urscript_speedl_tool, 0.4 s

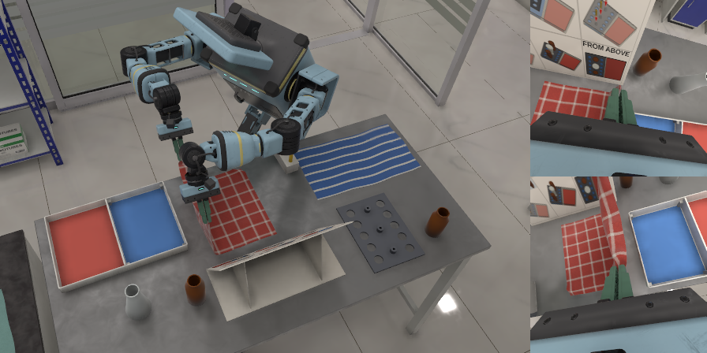R -233 1312 1106, 21 82 -54, -93 -1 -38, 3. L -130 1313 859, 20 82 -54, -92 -2 -38, 3. Base. Camera 2361, 3 79 62, 100 -4 0

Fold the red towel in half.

speedl(in_tool([0.000, 0.000, 0.000, 0.00, 0.00, 0.00]), a=5) # right
rq_move(243) # right
speedl(in_tool([0.000, 0.000, 0.000, -0.01, 0.00, 0.00]), a=5) # left
rq_move(244) # left
set_base([-0.010, 0.006, 0.003])
